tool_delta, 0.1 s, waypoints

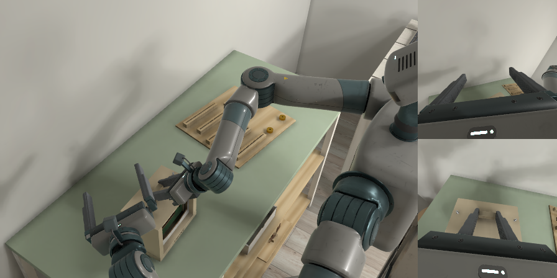R -113 1035 847, -63 68 37, 50 0 87, 49. L -192 815 680, -29 11 95, 86 -41 32, 128. Base. Camera 1223, 3 70 72, 100 -4 0

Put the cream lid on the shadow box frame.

R500500500501499499518 L500500500 B500500500
